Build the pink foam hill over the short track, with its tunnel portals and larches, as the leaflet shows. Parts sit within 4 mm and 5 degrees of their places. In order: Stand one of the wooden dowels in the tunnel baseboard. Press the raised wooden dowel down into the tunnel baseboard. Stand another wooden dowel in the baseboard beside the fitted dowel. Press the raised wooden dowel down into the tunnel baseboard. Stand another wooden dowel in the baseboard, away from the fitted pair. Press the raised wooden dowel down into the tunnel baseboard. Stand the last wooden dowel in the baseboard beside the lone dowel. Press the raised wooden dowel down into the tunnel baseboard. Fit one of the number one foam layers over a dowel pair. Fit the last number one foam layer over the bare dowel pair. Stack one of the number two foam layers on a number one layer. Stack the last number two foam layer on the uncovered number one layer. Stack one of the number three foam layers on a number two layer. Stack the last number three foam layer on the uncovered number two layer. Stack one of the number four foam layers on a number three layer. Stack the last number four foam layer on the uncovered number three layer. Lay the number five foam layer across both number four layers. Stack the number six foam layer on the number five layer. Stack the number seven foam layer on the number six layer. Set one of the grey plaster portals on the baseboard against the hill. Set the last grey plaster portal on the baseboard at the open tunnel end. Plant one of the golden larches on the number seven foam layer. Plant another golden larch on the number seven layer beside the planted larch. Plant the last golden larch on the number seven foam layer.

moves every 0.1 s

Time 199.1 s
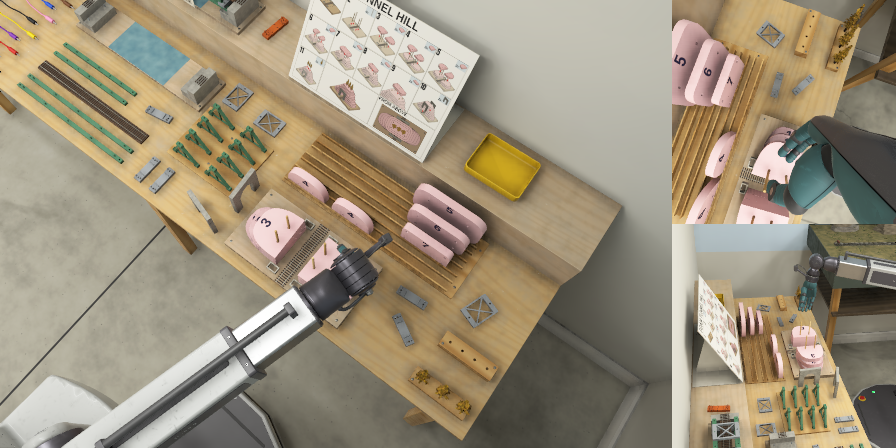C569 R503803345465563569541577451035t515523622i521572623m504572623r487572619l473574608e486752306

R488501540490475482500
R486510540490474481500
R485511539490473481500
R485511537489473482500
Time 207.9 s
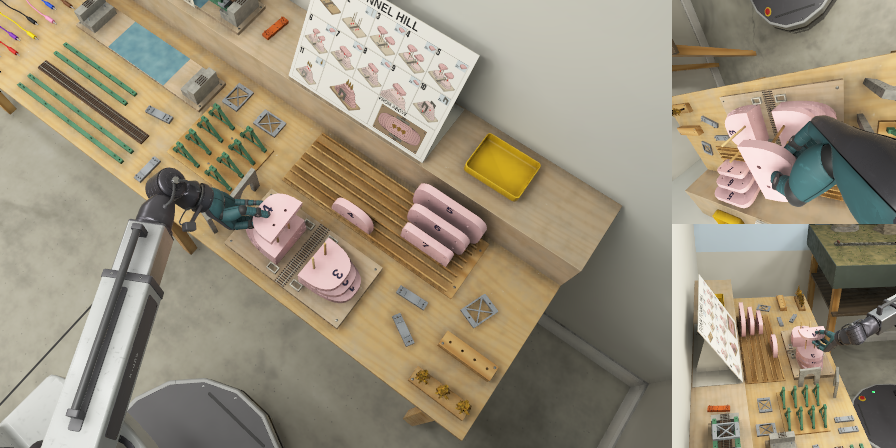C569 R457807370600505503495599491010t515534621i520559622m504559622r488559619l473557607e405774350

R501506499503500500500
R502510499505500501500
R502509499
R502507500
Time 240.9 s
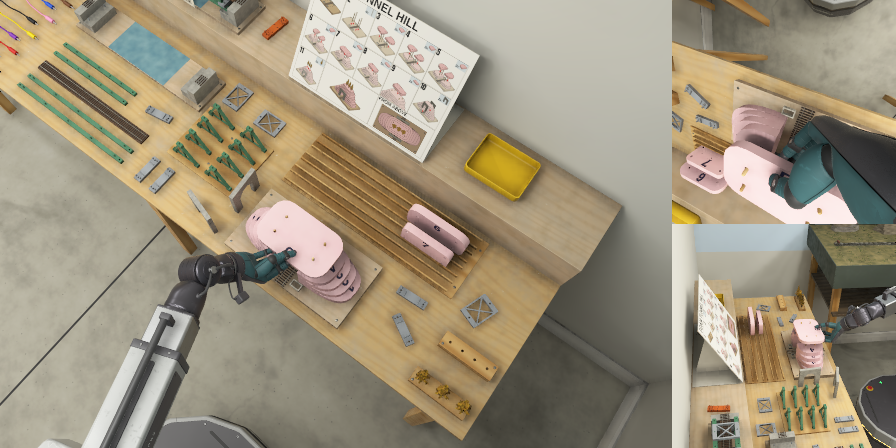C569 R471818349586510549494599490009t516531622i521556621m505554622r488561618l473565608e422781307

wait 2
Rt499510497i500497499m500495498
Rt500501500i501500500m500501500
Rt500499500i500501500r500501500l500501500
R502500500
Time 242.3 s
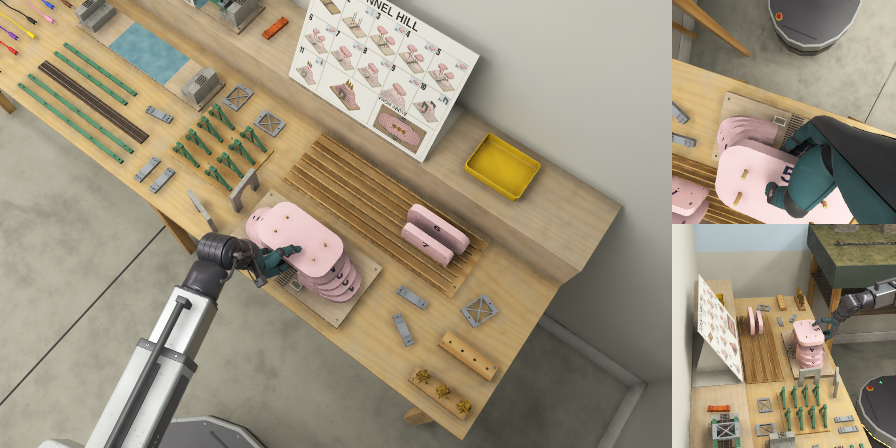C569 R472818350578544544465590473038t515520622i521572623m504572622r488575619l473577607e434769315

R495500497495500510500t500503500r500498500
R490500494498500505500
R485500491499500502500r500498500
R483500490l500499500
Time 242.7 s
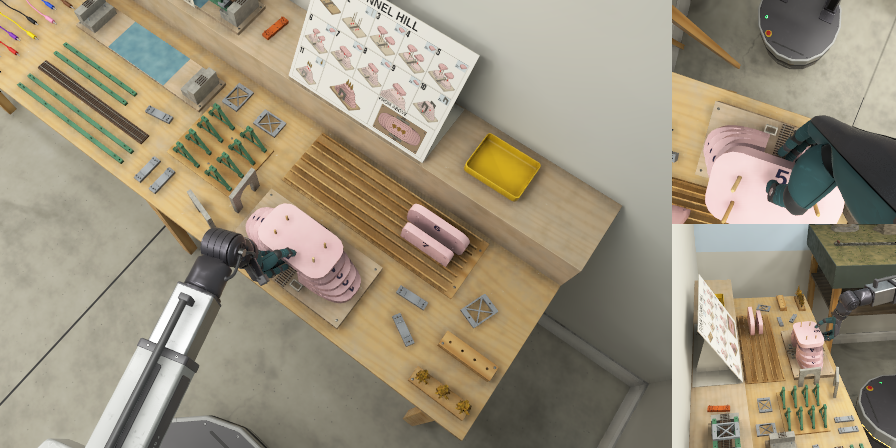C569 R468818347573554542456584469035t516522622i521573623m504572623r488573619l473577607e434767315

R489500493l500498500
hold
Rl500498500
hold
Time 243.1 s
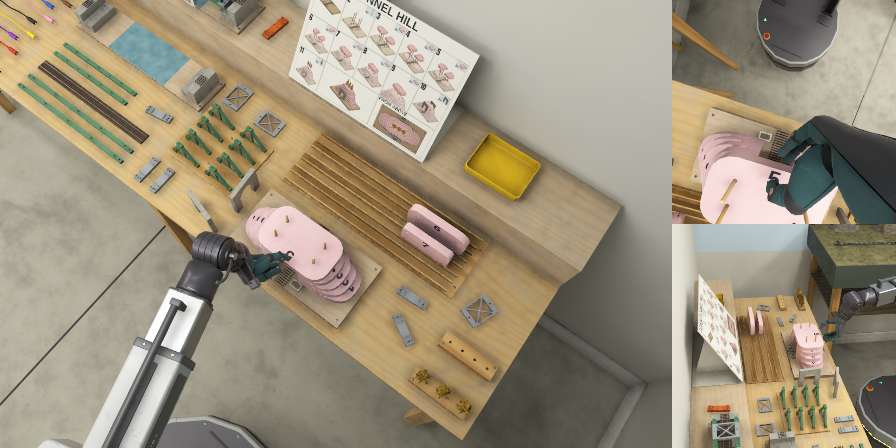C569 R465818346573554542456584469035t516522622i521573623m504572623r488573619l473575607e431767313

hold
R501487500
R502472500501501500500l500499500
R506457501503504502500
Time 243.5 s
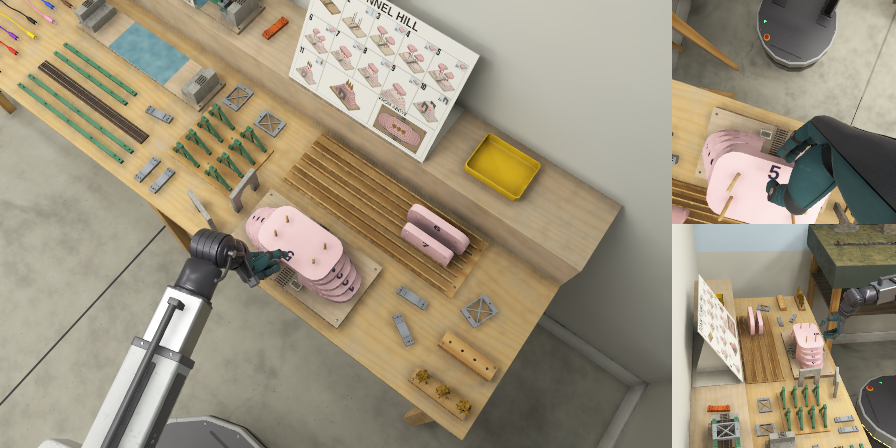C569 R465813346573554542456584469035t516522622i521573623m504572623r488573619l473574607e431762313

R513453504505508504500l499500500
R525468509511516508500
R536488513516523511500l500501500
R542500514518526513500
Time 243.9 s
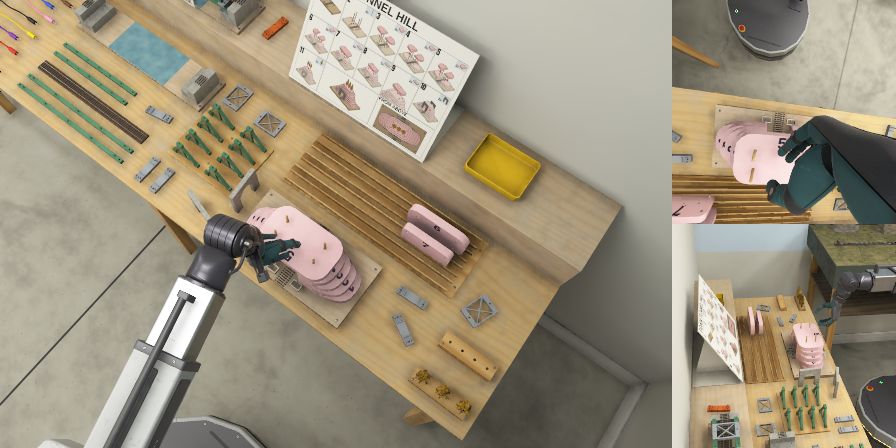C569 R474800349576557533442581493035t516522622i521572623m504572623r488573619l472574607e442750315

R542503514518527514500
R541503513518527514500
R540503513518527515500l500499500
R540503513518526516500
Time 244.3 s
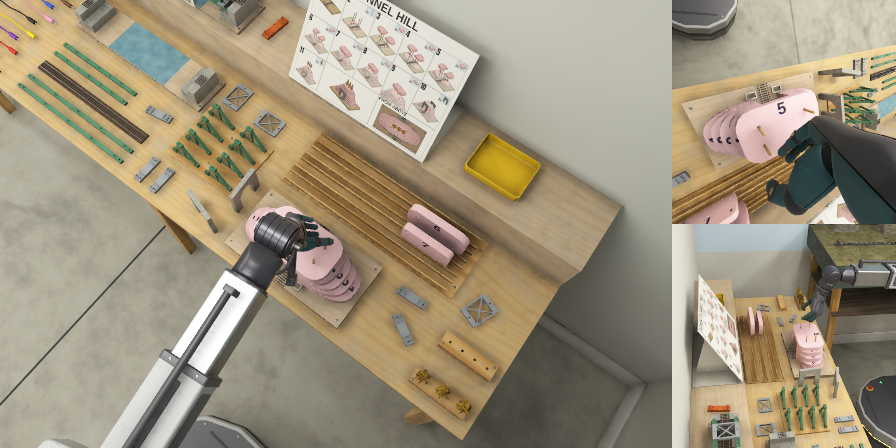C569 R491801355573566519433563538035t516522622i521572623m504572623r488573619l473574607e461750317

R540504513517526516500
R540504512516527516500l500501500
R540503512516526516500
R540503512517526517500
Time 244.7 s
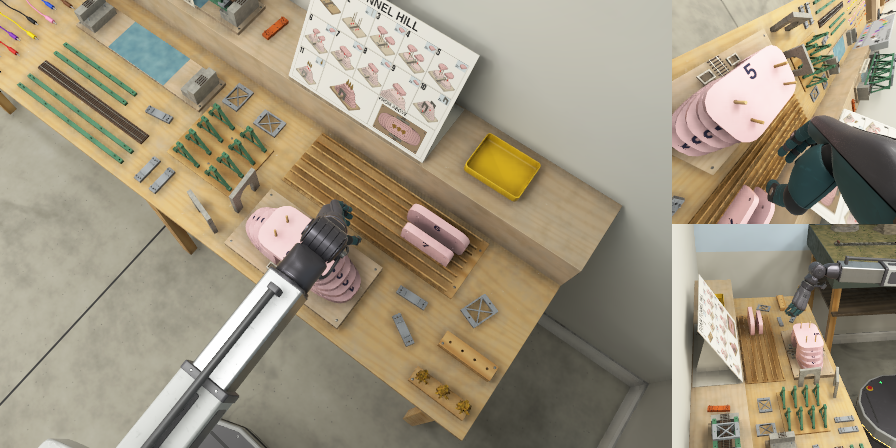C569 R507803360561579509443535575035t516522622i521572623m504572623r488573619l473575607e480753317

R540503511517526518500l500499500
R539503511517526518500
R539504511517525518500
R539504510517525518500l500501500
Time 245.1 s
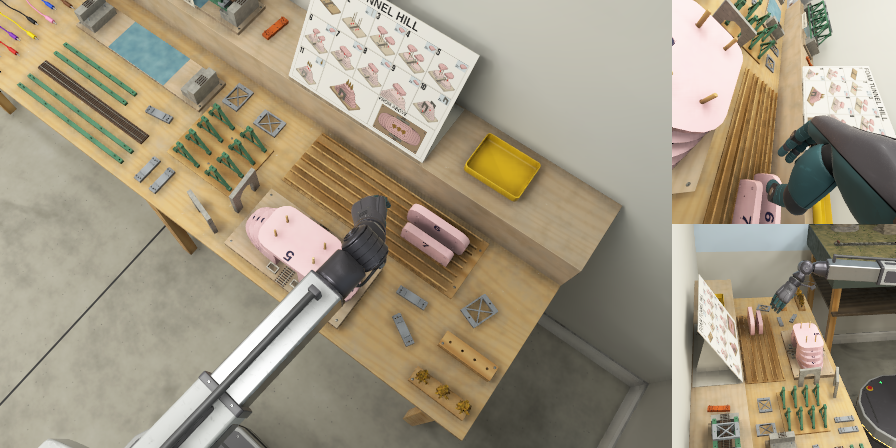C569 R522804365541591510472502596035t516522622i521572623m504572623r488573619l473574607e497757315

R539504510517525519500
R538504510517524519500
R538504509517524519500l500499500
R538505509518524519500
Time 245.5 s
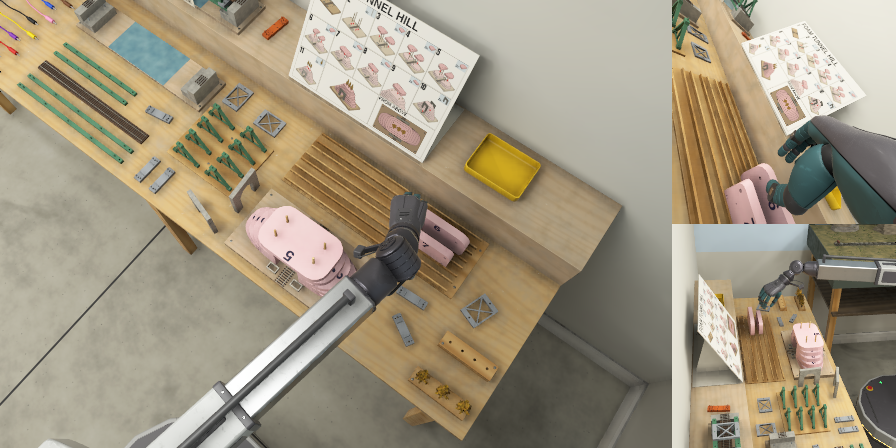C569 R538806370520596522511476596035t516522622i521572623m504572623r488573619l473575607e511763314

R537505509518524519500
R537505509518524520500l499500500
R535507508518523519500
R531515507516519516500
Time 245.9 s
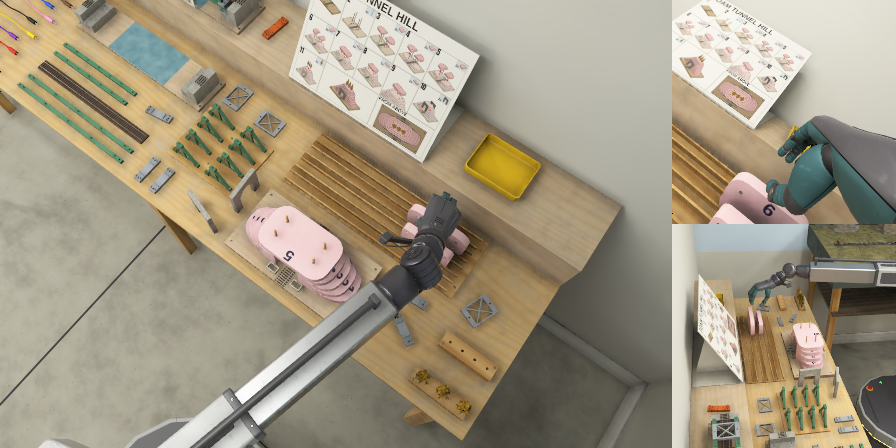C569 R552808375503591542551462577035t516522622i521572623m504572623r488573619l472574607e522772313

R523521505512514512500
R512525503507508506500
R504524501
R500516500500501500500
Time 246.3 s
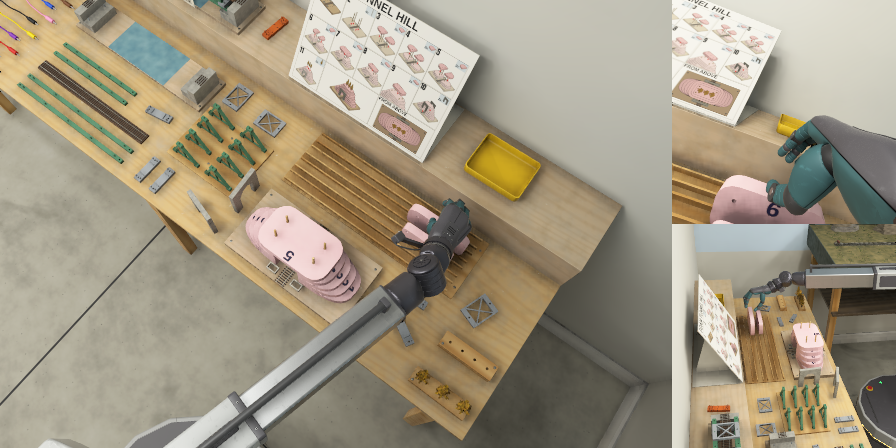C569 R558818377499585552565460565035t516522622i521572623m504572623r488573619l472574607e525783314

hold
hold
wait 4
R499500500
hold
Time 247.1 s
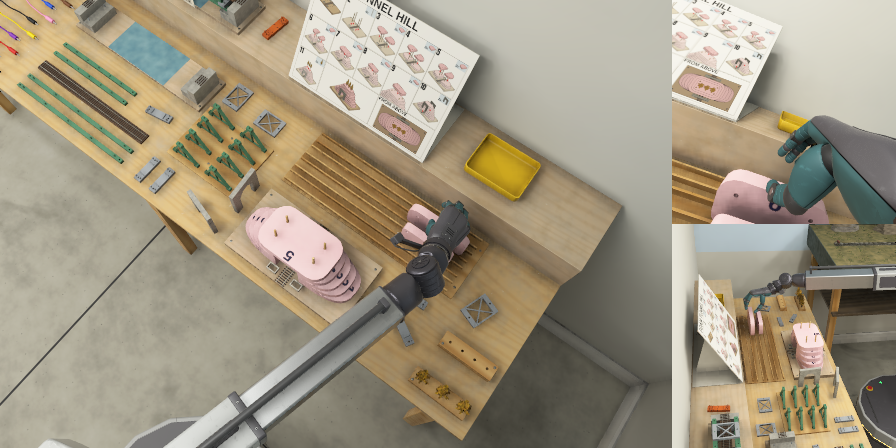C569 R558819377500585552565461565035t516522622i521572623m504572623r488573619l472574607e525784314

hold
hold
R500511498t499503500i500497500m500496500r500497500l500492500
R499521497t499504500i500495500m500495500r500495500l500491500
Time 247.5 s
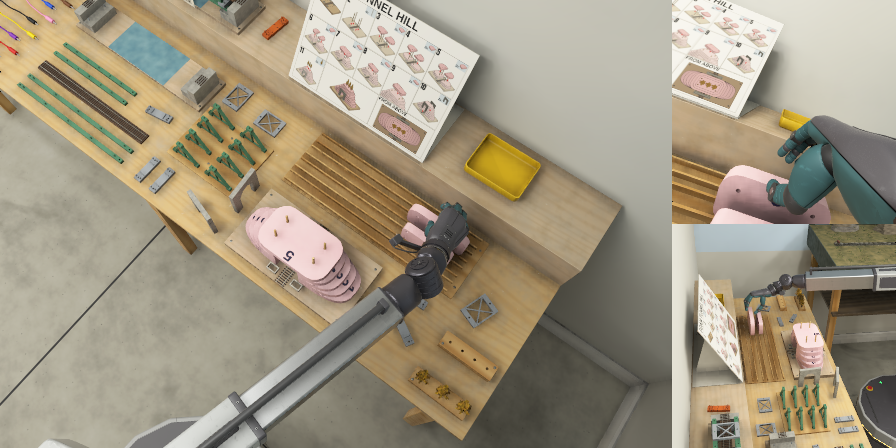C569 R558822376500585552565461565032t515524622i521571623m504570623r488571619l472570607e525786314

R499526498t500504500i500495500m500495500
R500523499t500504500i500495500m499495500r500495500l501494500
R500514499499501500500t500504500i500495500m499495500r500495500l500501500
R501506500t500499500i500495500m500495500r500495500
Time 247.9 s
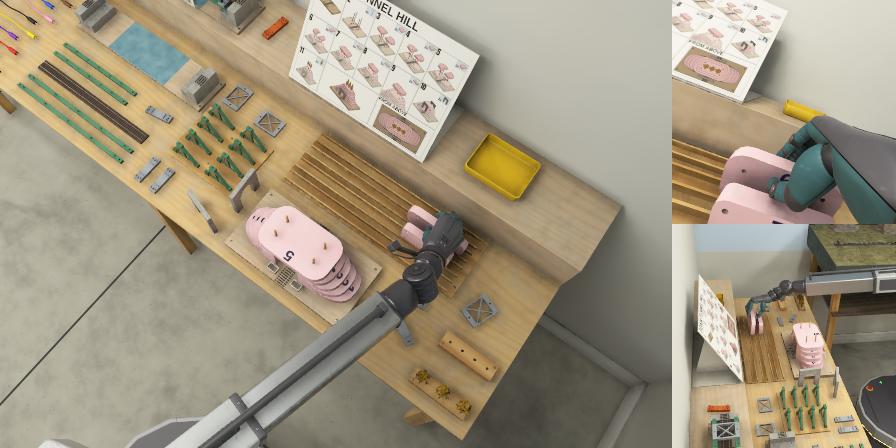C569 R557829376500586551565461565023t515526622i521565623m504564623r488565619l473567608e524793313

R500502500500500500500i500494499m500495500r500495500
Ri500495499m500495500r500495500
Rm500495500r500495500
Ri500503501m500494500r500495500
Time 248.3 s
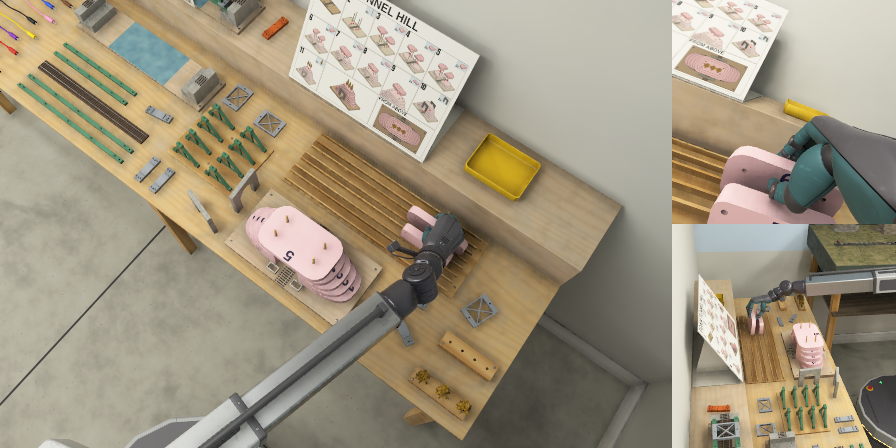C569 R557830376500586551565461565019t515525622i521560622m504558623r488560620l472568607e524794313

Rt500502500m500499500r499500500
Rt501509498i500499500m500499499r500499500
Rt501515496i500494499m500498498r500498499
Rt501517495i500492498m501495497l500499500
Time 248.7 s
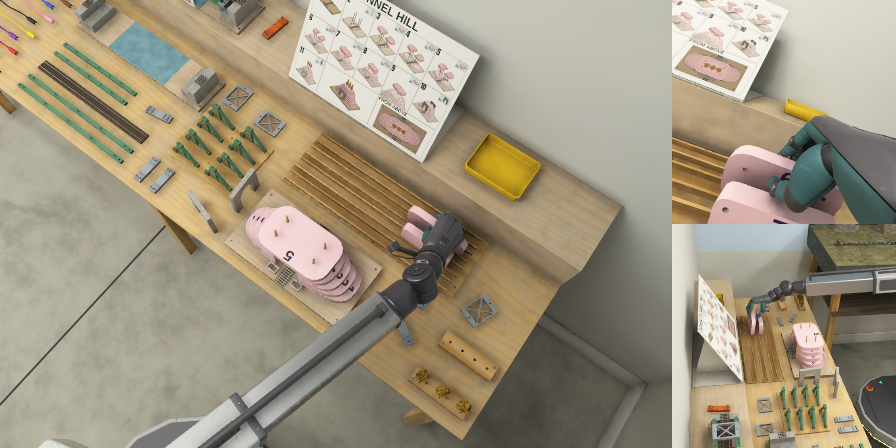C569 R557830376500586551565461565017t515527621i521560622m504558623r487559620l472567607e524794313

Rm501494497r500496499
Rt501517495i500493498m501493497
hold
Ri499495499r501496499
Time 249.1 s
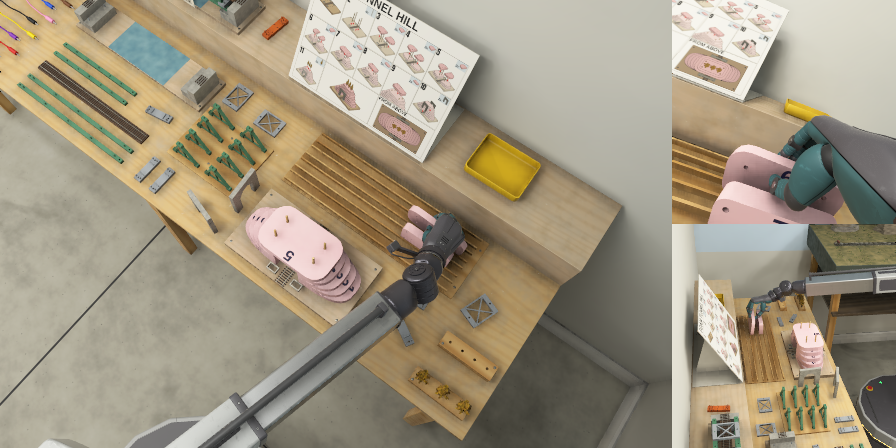C569 R557830376500586551565461565013t516530621i521558622m505557622r487558620l472567607e524794313

R501497500m500494498
R501485500
R500471500
R496454499498498497500
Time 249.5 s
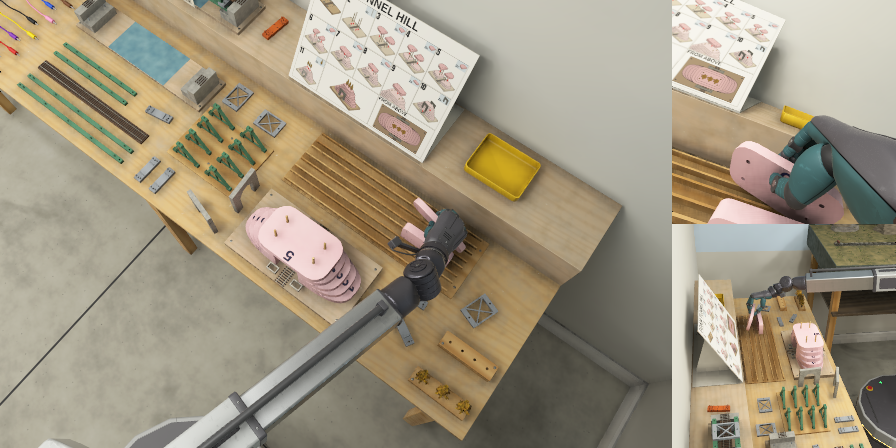C569 R557821376500586551565461565010t516531621i520558622m504556622r488555619l472567607e524788313

R490447498494494493500t500515495i500493498m500493498
R481460496489489487500
R473481495485484482500
R469493495483481480500
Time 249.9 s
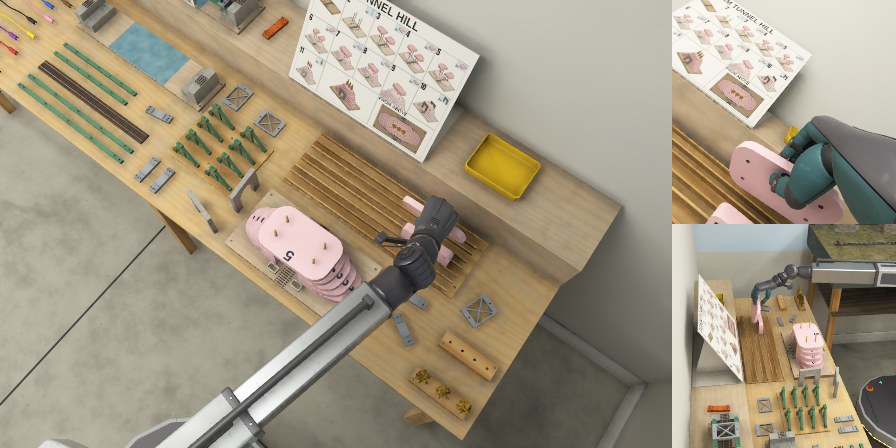C569 R548807373512592536543462582010t516531621i520557622m504555623r488555619l472567607e518771313

R470496494482481479500
R469497494482481479500
R469497494483481480500
R470497494483480480500
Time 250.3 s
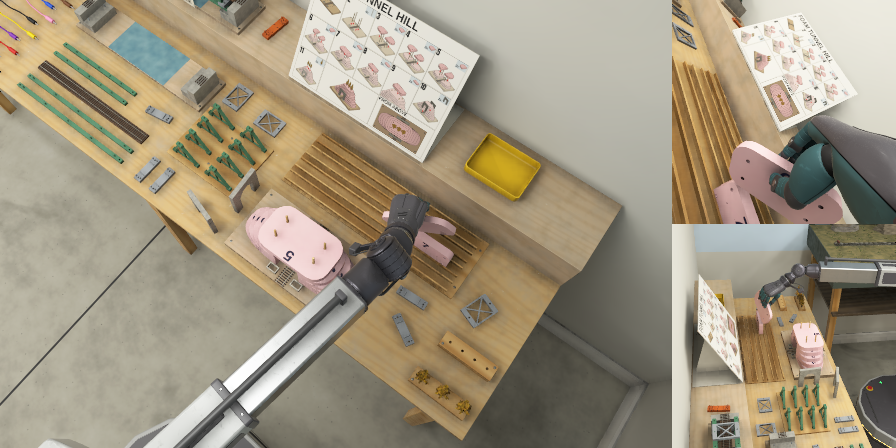C569 R536806370534592519507478597010t516531621i520557622m504555623r488555619l472567607e506764315

R470498494483480480500
R469498493483480480500
R469498493484480480500
R469498493484480480500
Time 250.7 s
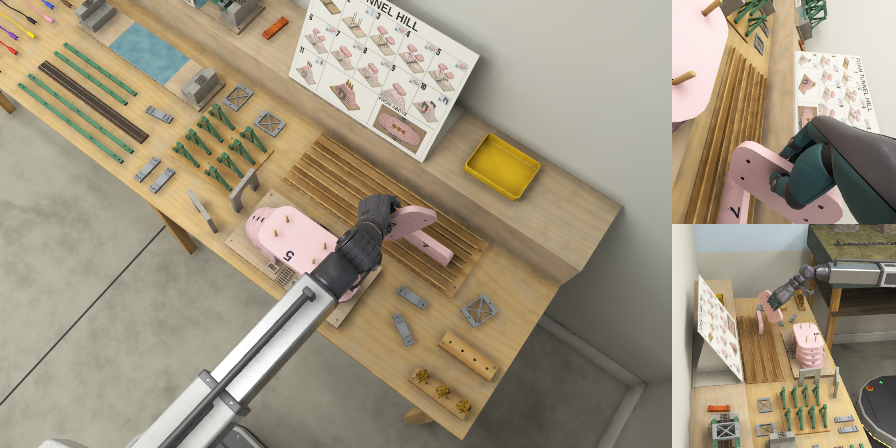C569 R523805367557582511474505596010t516531621i520557622m504555623r488555619l472567607e492760316

R469498492483480480500
R469498492483480481500
R470499491483480481500
R470499491484480481500
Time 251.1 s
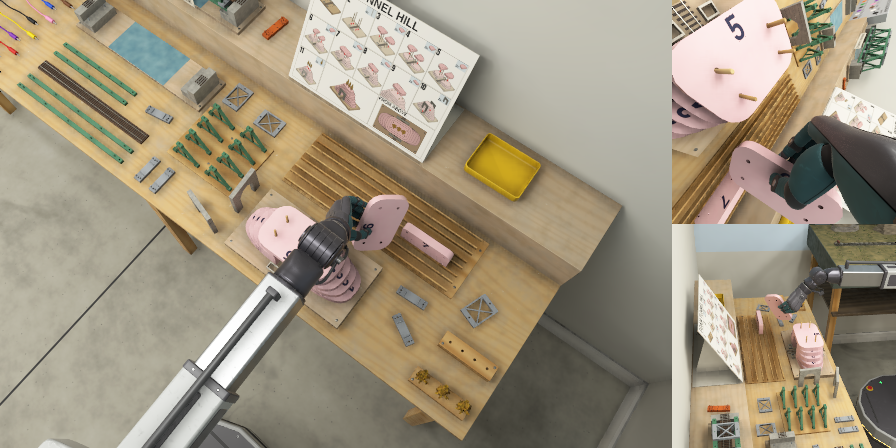C569 R511803363575564513453538580010t516531621i520557622m504555623r488555619l472567607e476758316

R470499491484479481500
R470498491483479481500
R470498491483480481500t499515495i500494499m501493497
R470499490483480481500
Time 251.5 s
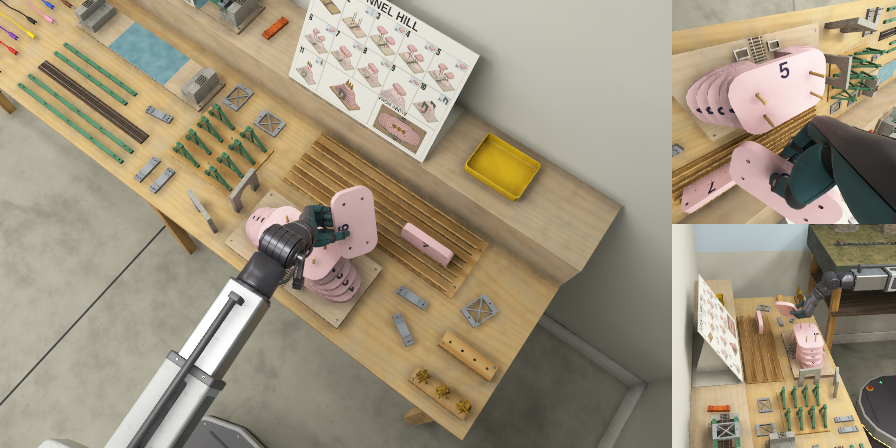C569 R498802359586545525449569551010t516531621i521557622m504555623r488555619l472567607e460758314

R471499490483480482500
R471498490482480482500
R471498490482480481500
R471499490482480482500
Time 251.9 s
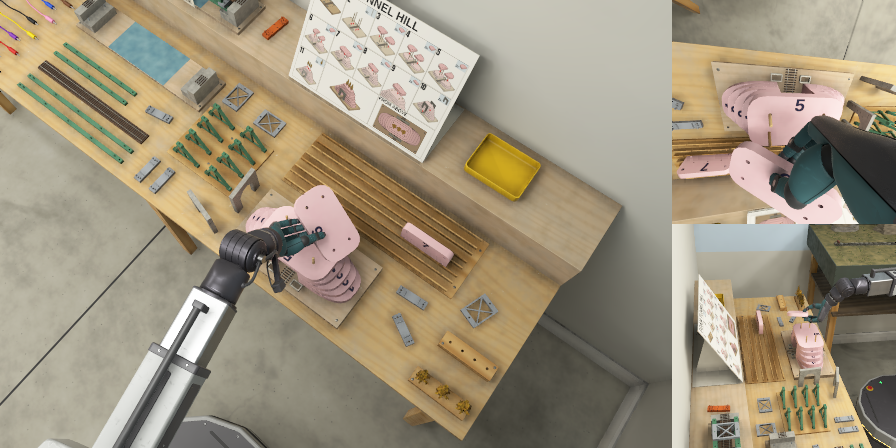C569 R485800355586529542462591515009t516531621i521556621m505555623r488555619l472567607e444759311

R471499490482480482500
R473501490483481483500
R476505491484484485500
R486514495490490490500
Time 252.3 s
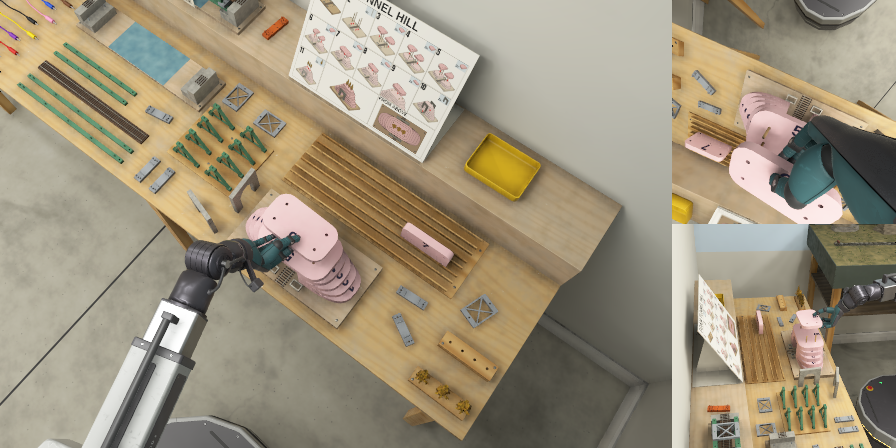C569 R473801352579521558485598485009t516531621i521556621m505555623r488555619l472567607e430762307

R496521499
R501516500
Ri500496499
hold
R501500500
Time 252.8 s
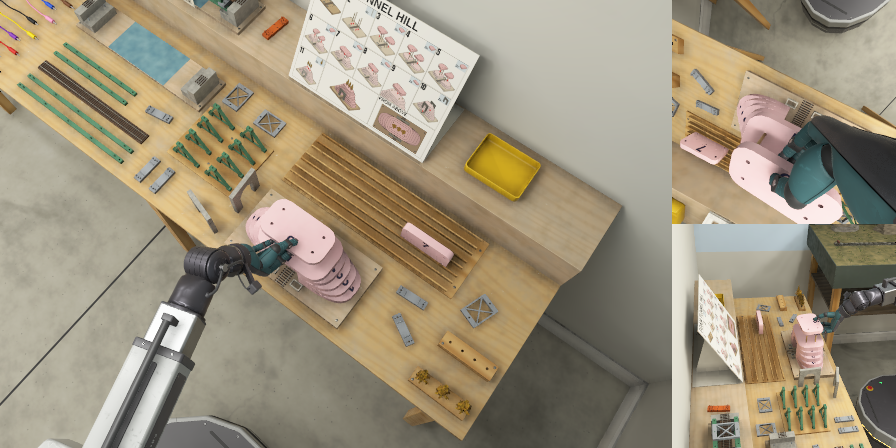C569 R472806352578521559486598484009t516531621i521557622m505555623r488555619l472567607e428767306

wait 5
R503500500
hold
hold
hold
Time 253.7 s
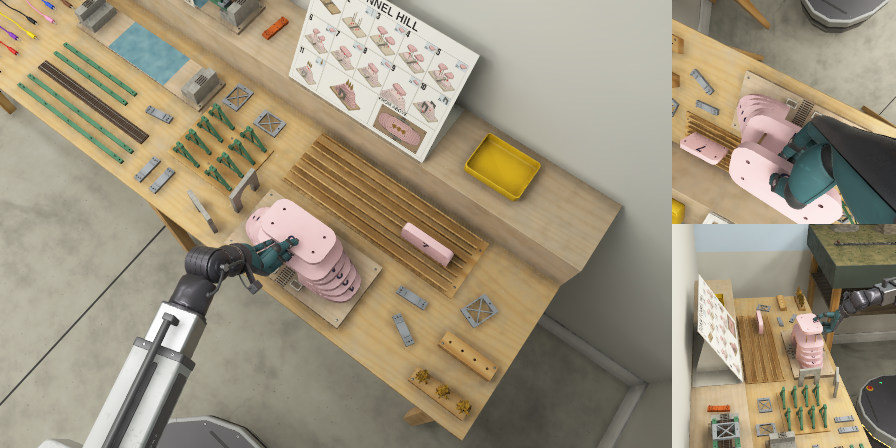C569 R473806352578521559486598484009t516531621i521557622m505555623r488555619l472567607e428767307

R502503499497501498500
R502507499495502495500
R502509500496502495500
R502509500497502496500
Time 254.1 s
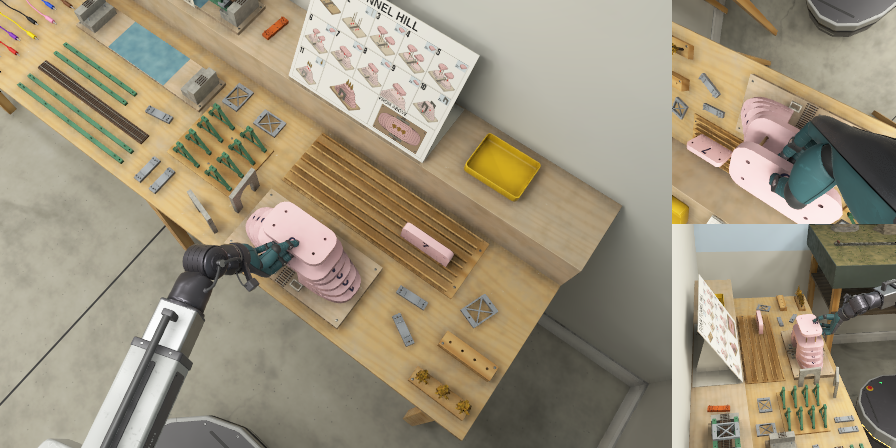C569 R473809352581519556492597479009t516531621i521557622m505555623r488555619l472567607e427770309

R502507499
R501506500
R501506500
R501507500
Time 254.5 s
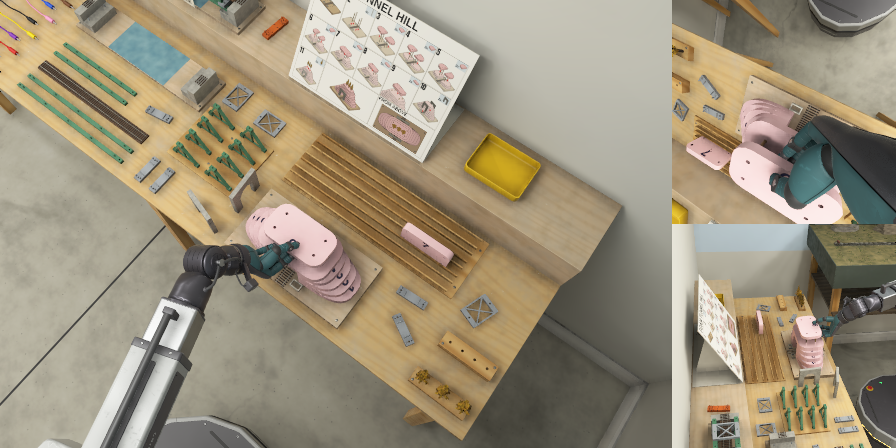C569 R473812352581519555493597478010t516531621i521557622m505554623r488555619l472567607e426773310

R501507499
R500506499499501500500
R501503500i500497499m500492496
hold
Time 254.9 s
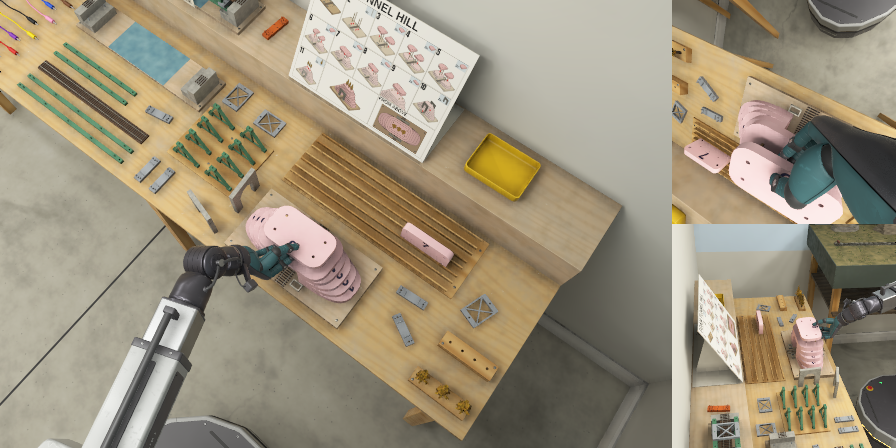C569 R473814352582519554493597477009t515531621i521557622m505555623r488555619l472567607e426775310

hold
hold
hold
R501500500501500501500t499508497i500498499m500496498
Rt500499500i500499500m501500500
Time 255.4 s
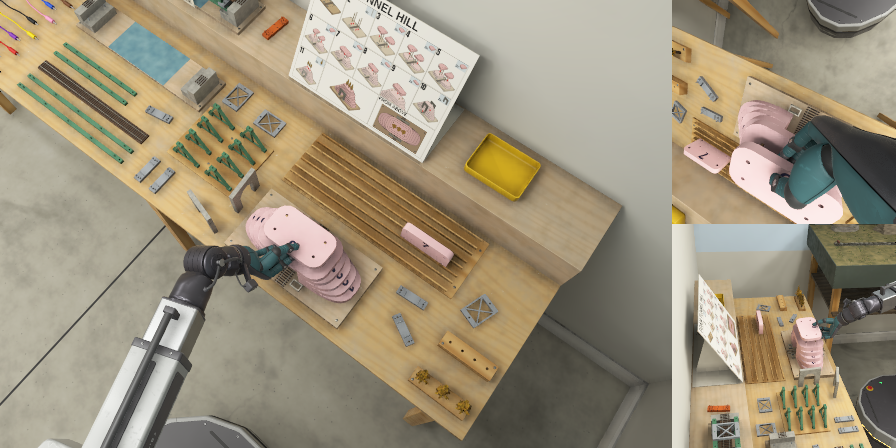C569 R473814352582519554492597478010t515531621i521557622m504555623r488555619l472567607e426774310

R501500500500500500500i500501500m500501500r500501500l500501500
hold
R502499500499500502500t500501500i500502501m500501500r500502500l500502500
R502498500497500504500t500500499r500502500l500502500
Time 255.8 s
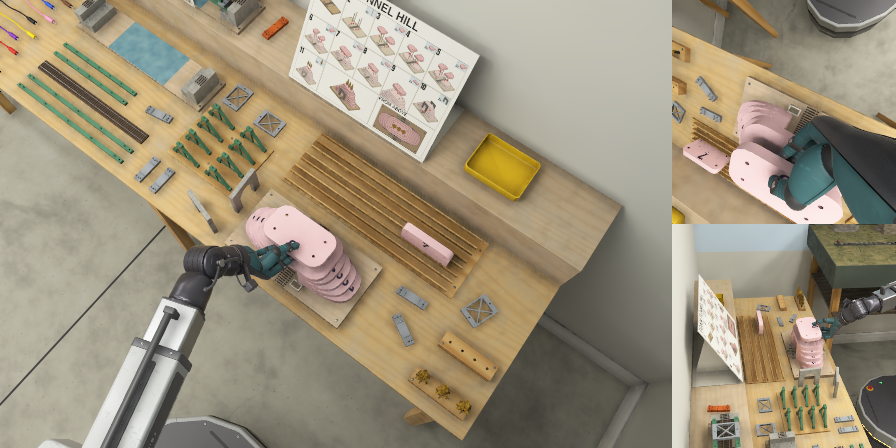C569 R473814352582520554491597477014t516529622i521559622m504557623r488556619l472568607e426774310

R503498501495500508500t500496499i500505501m500505499r500506500l500505500
R504498502493500511500t499493500i500512501m500513499r500510500l500508500
R505497503492500513500t499489500i500513501m499517499r500511500l500508500
R504497502492500513500t500494501i500509500m500511500r500511500
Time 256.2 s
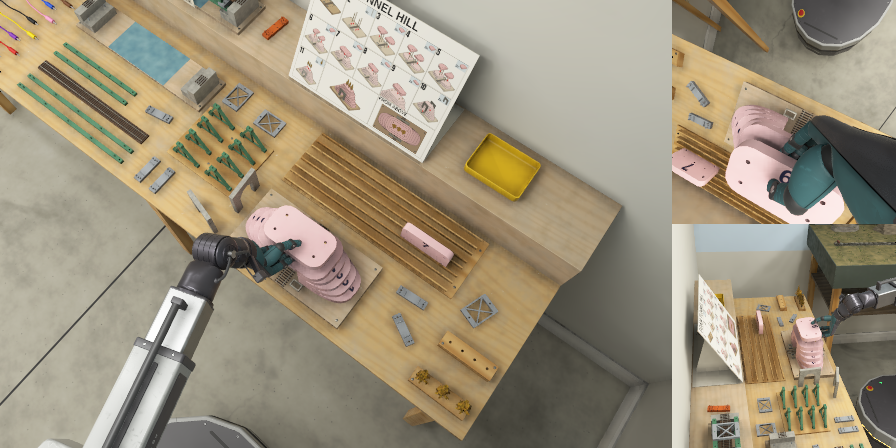C569 R474813352577537551478592468032t515522622i521569624m504568623r488565619l473575607e432768315

R502498501492500512500t500499500i500503499l500503500
R499500499493500510500t500503500l500501500
R495500496495500507500t500504500m500499500l500499500
R491500493498500504500
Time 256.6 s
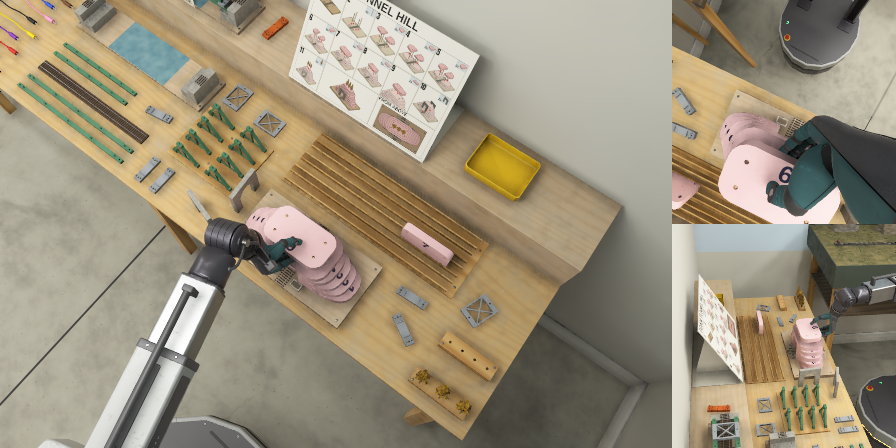C569 R473813352571552547465584459036t515522622i521572623m504573623r488572619l473578607e437763319

R486500490l500498500
R483500488l500498500
R489500492
hold
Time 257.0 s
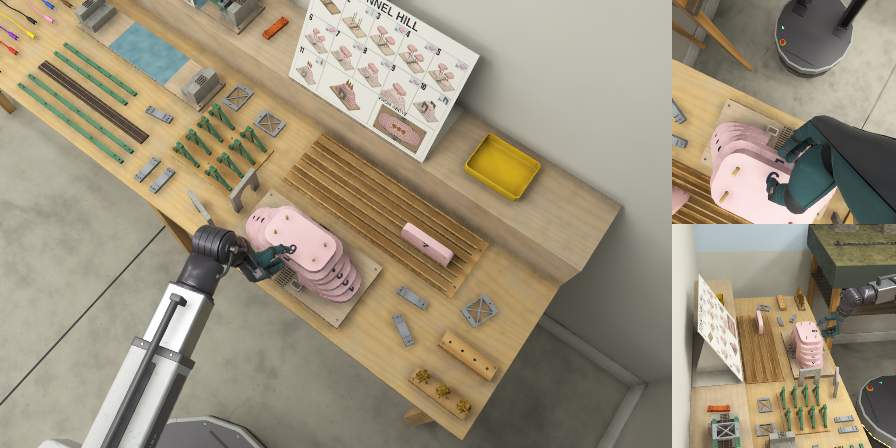C569 R466813347570553547464584459034t515523622i521572623m504572623r488572619l473575607e432763315

R501501500l500499500
hold
hold
hold
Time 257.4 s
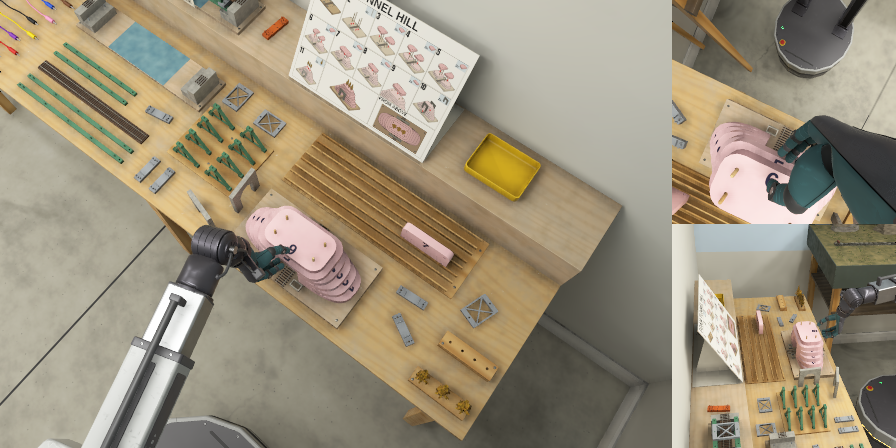C569 R466813347570553547464584459034t515523622i521572623m504572623r488572619l473574607e432763315

R502486500
R503471500500501501500
R507458501502504502500
R513455503506510503500
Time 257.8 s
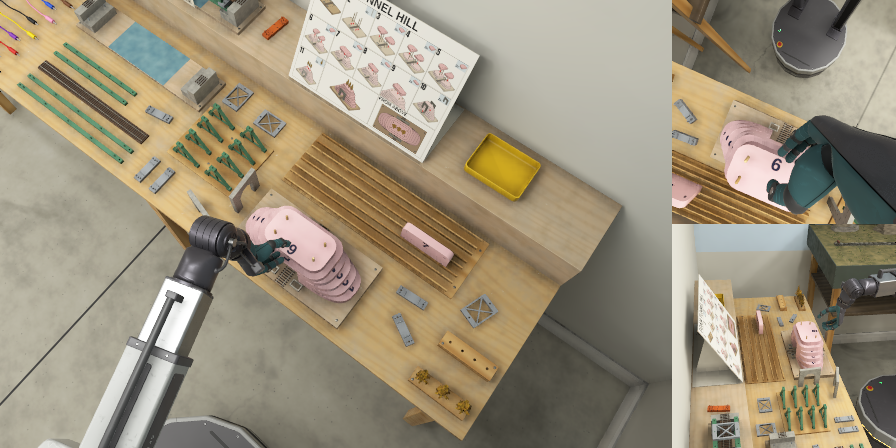C569 R468800348571554545460584462034t515523622i521572623m504572623r488572619l473574607e433754315

R523473506511519506500
R532496509515526508500
R537508510516529510500
R537511510517529510500
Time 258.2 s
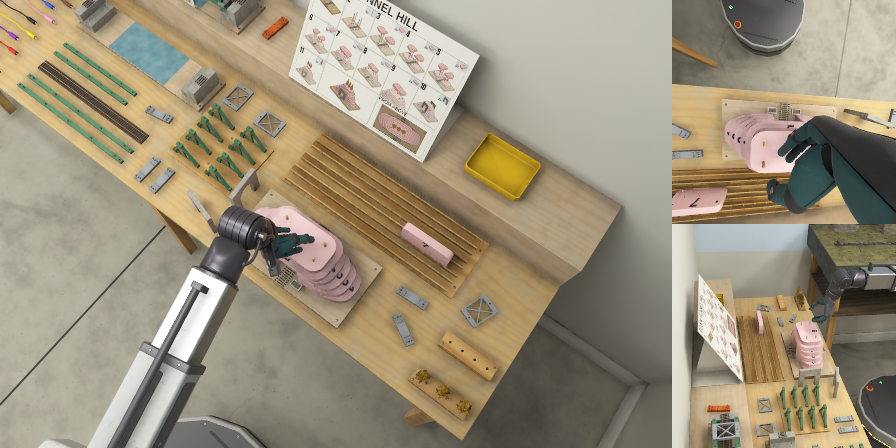C569 R481798351578556528442582499034t515523622i521572623m504572623r488572619l473574607e445748318

R537511510517530511500
R537510509517530511500
R537510509516529512500
R536510509516529512500
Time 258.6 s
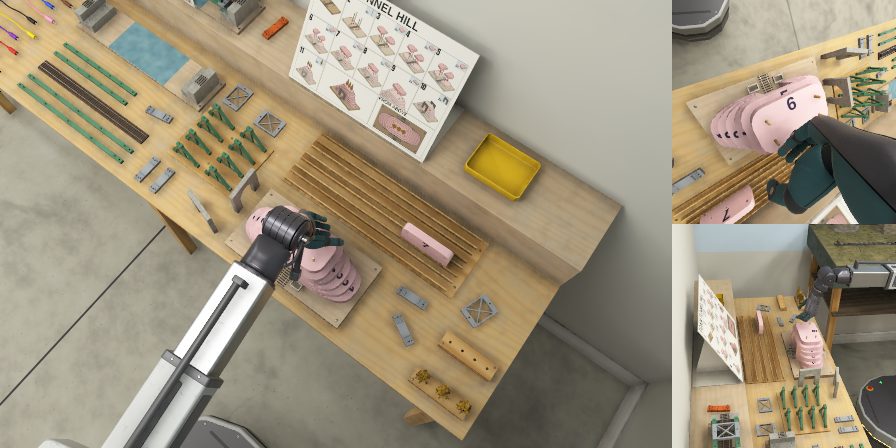C569 R496803355576565507439566544034t515523622i521572623m504572623r488572619l473574607e462751320

R536510508516529512500
R536509508516529513500
R537509508516529514500
R537510508516528514500
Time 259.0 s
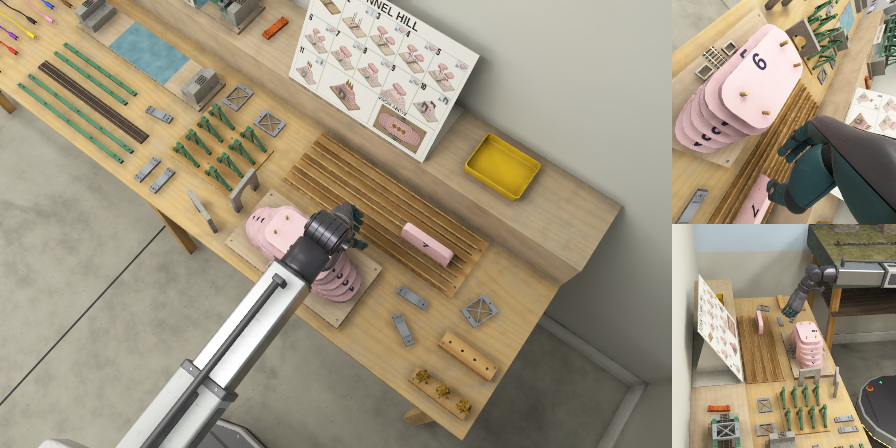C569 R511807358561579493456540580034t515523622i521572623m504572623r488572619l473574607e479755321

R537510507516528514500
R537509507516528514500
R537509507516528514500
R536510506516528515500
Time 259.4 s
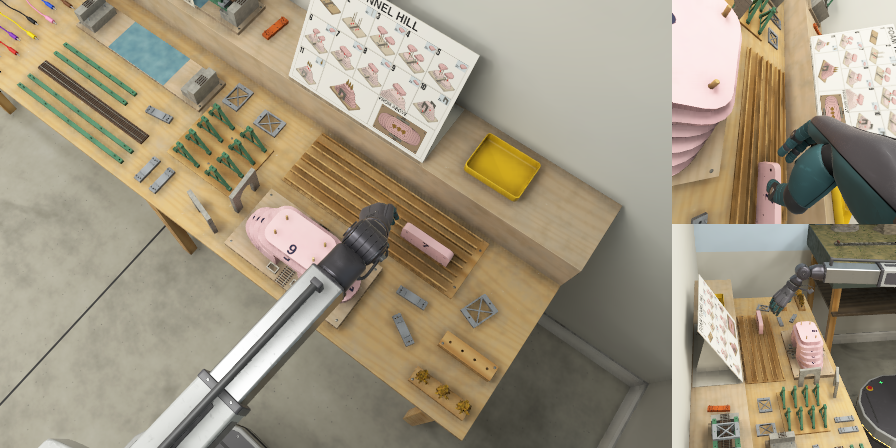C569 R526812361539592492489513599034t515523622i521572623m504572623r488572619l473574607e495760320

R536510506516528516500
R536510506517528516500
R536510505517527515500
R535510505517527515500
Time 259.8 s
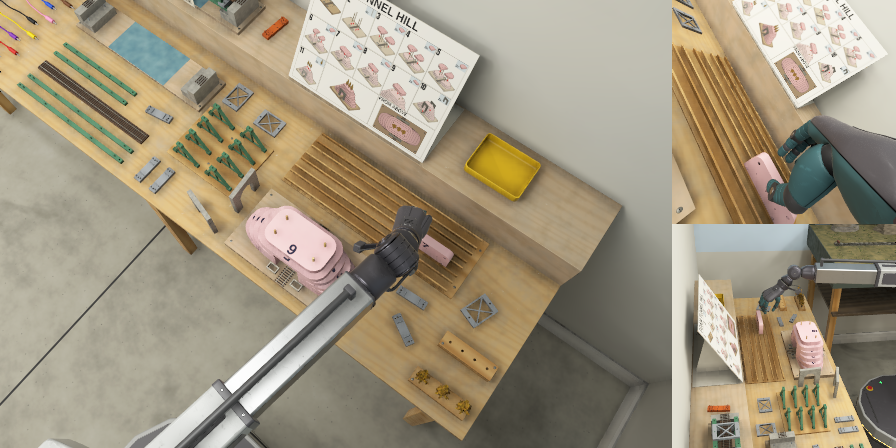C569 R538816364517599502524494597034t515523622i521572623m504572623r488572619l473574607e509766317

R534510505517526515500
R531511504515523514500
R522514502511516510500
R511516501506509505500
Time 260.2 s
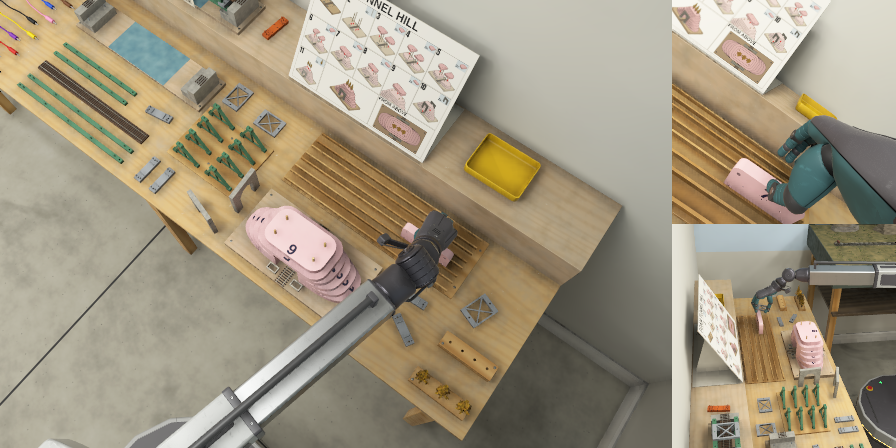C569 R550822367500598521558483580034t515523622i521572623m504572623r488572619l473574607e520774315

R504512500503504502500
hold
hold
hold
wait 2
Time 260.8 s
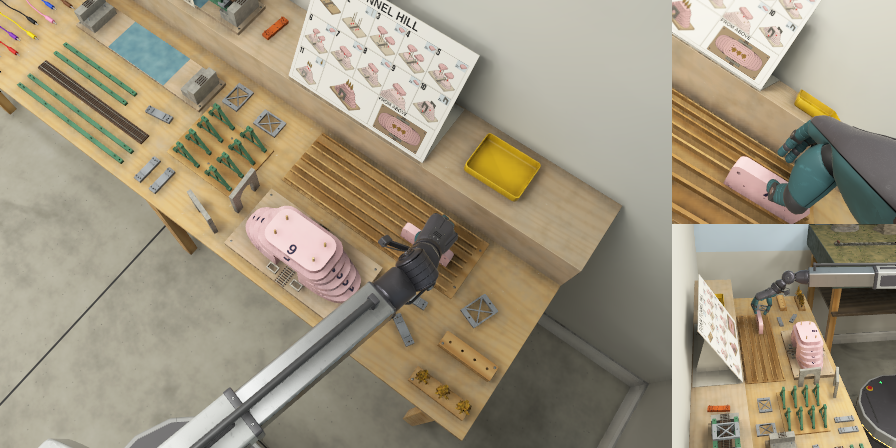C569 R551824367499597523560482578034t515523622i521572623m504572623r488572619l473574607e520778315

hold
R500500500
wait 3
R500510500499500500500t500503500i500499500m500497500r499498500l500492501
R500519499498501500500t500505500i500498500m500495500r499496500l500491501
